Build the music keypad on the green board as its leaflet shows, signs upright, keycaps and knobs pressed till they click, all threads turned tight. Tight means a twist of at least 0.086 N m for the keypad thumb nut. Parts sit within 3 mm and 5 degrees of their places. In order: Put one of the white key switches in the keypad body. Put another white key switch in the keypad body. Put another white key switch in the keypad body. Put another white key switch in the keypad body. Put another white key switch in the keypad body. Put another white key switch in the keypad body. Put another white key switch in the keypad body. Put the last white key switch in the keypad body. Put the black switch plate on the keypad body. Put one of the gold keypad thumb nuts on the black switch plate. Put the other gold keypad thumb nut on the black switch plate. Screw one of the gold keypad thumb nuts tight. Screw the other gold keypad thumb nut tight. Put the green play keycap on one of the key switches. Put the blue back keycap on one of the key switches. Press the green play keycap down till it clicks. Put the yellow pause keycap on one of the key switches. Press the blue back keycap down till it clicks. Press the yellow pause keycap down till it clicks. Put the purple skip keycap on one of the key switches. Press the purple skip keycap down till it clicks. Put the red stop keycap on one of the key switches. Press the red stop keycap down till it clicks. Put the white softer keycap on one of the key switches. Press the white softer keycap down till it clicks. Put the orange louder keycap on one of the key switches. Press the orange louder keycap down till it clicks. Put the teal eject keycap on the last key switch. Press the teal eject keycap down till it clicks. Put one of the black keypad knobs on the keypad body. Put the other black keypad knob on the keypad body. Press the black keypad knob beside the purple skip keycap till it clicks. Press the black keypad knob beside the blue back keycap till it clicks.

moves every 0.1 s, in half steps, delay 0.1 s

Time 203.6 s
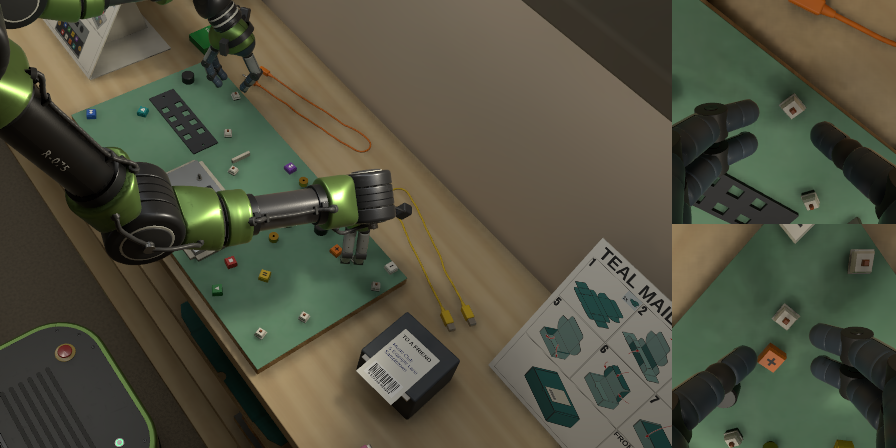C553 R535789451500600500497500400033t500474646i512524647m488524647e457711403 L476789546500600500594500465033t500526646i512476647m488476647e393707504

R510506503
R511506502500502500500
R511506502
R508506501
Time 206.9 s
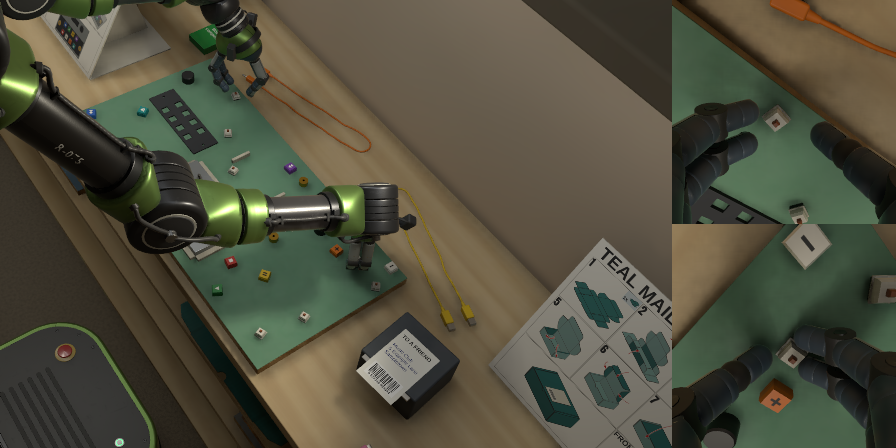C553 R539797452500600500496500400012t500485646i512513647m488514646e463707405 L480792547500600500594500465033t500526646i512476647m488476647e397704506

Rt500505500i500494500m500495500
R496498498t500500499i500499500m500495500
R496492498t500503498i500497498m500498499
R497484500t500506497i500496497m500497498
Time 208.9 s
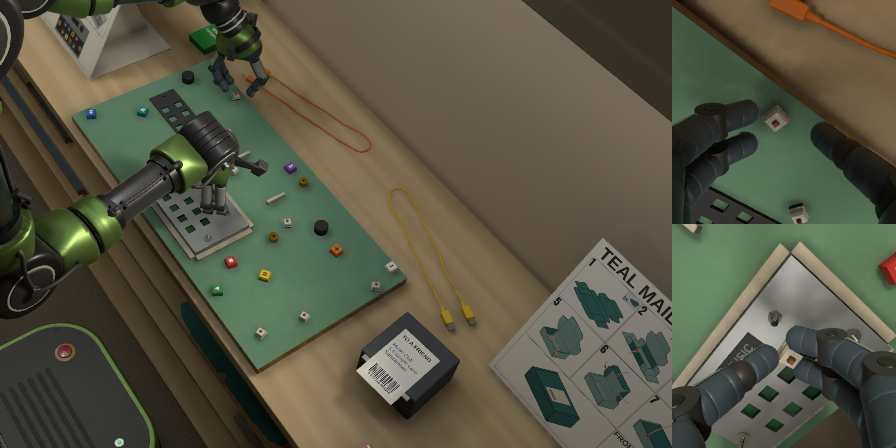C553 R474787469500600499486499401006t500488645i512510646m488513647e419718386 L480792547500600500594500465033t500526646i512476647m488476647e397704507

R459514508
R482506503
hold
Rt500504499m500495498
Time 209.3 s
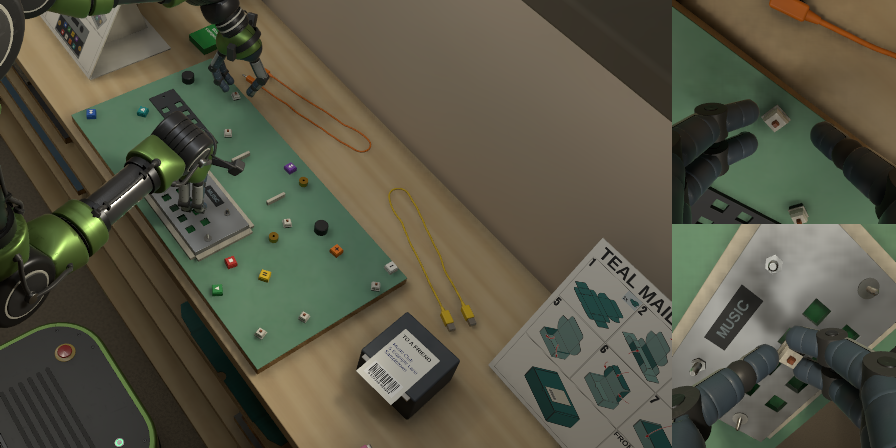C553 R467789471500600500485500401006t500488645i512510646m488513647e417718382 L480792547500600500594500465033t500526646i512476647m488476647e397704507

hold
hold
R499502498498504501500
R499508498497508502500
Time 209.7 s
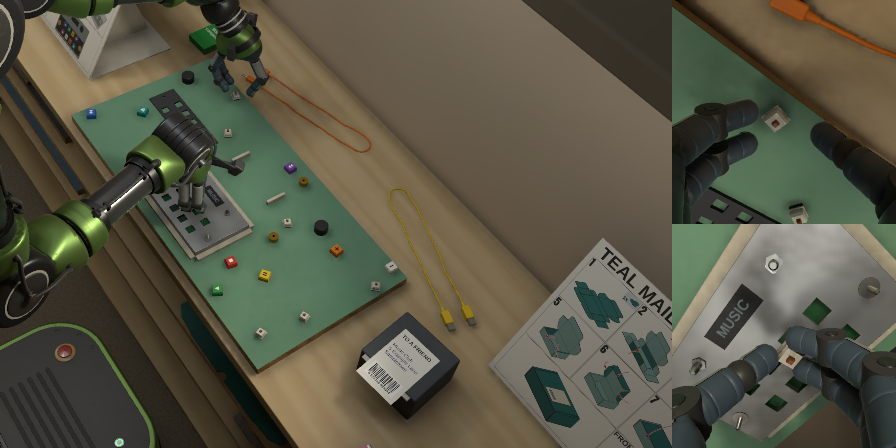C553 R467789471500600500485500401006t500488645i512510646m488512646e417718382 L480792547500600500594500465033t500526646i512476647m488476647e397704507

R499512498497512502500
R500514497497516502500
R500514497i500498500
R499512498498508501500
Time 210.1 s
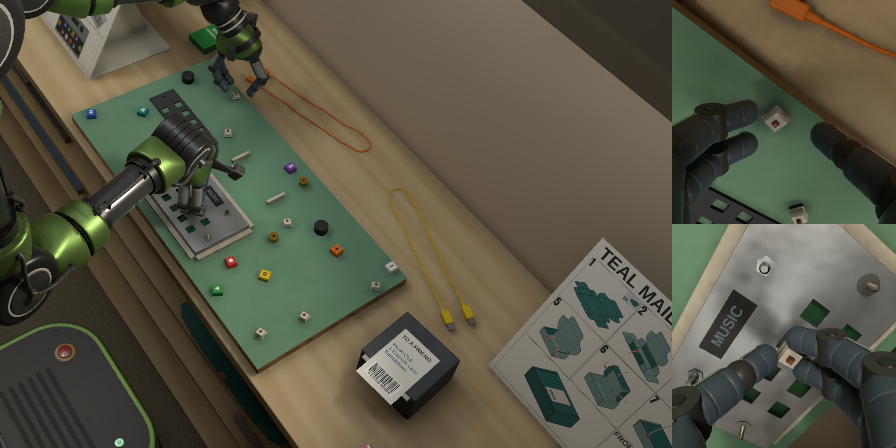C553 R467791471498600498478498403006t500488645i512510646m488512646e418718383 L480792547500600500594500465033t500526646i512476647m488476647e397704507

R499510498
hold
hold
hold
L499502498500502500500
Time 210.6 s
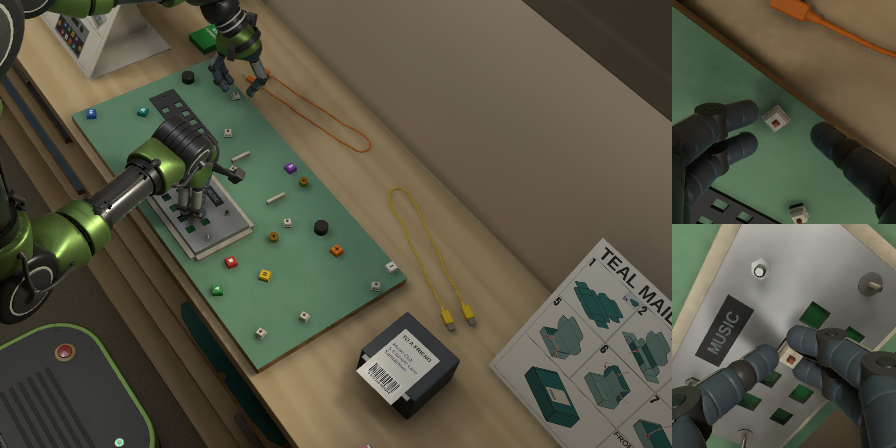C553 R467793471498600498475498403006t500488645i512510647m488512646e418718383 L480792547500600500594500465033t500526646i512476647m488476647e397704507

L498506497500504500500
L498510497
L498512497
L498512497
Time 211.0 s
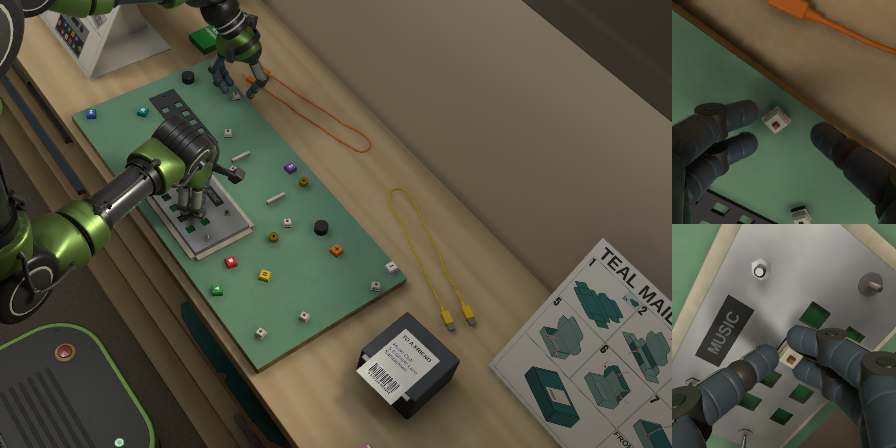C553 R467793471498600498475498403006t500488645i512510647m488512646e418718383 L480793546500600500593500463033t500526646i512476647m488476647e398703507

L499512498
L499510498
L499508498
L499506498
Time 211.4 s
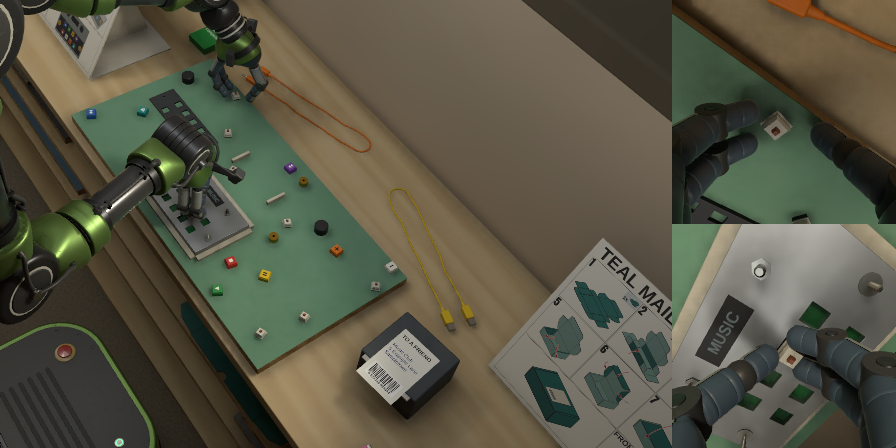C553 R467793471498600498475498403006t500488645i512510647m488512646e418718383 L480796546500600500593500463033t500526646i512476647m488476647e399702508

L499504498
L499504498
L499504498
hold
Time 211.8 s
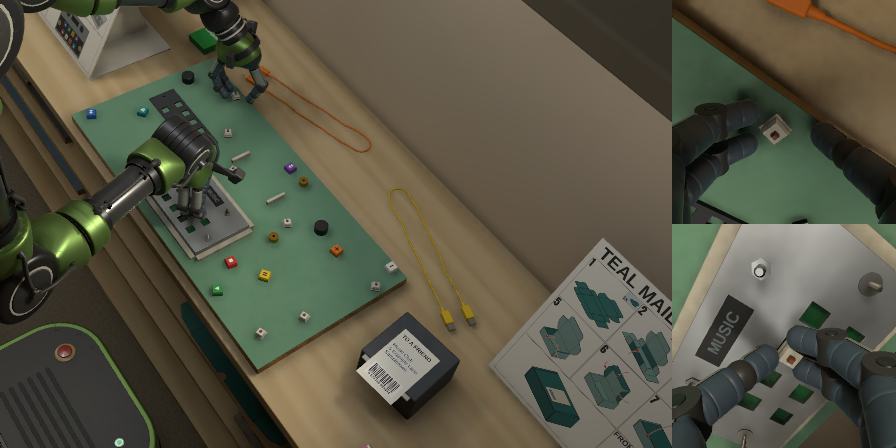C553 R467793471498600498475498403006t500488645i512510647m488512646e418718383 L480797546500600500593500463032t500526646i512476647m488476647e400702508

L499504498
R499500498 L499498498
hold
hold
